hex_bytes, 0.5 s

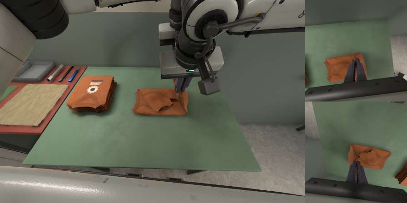R 99 272 272, 11 93 36, -99 11 2, 5. L 102 271 397, 11 99 12, 99 -11 -2, 7. Base. Head 5 52. Camera 1236, 0 79 62, 100 0 0

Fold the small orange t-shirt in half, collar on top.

819B5C8398718007C0F237F84A283E77A8007EFF29800800800800800
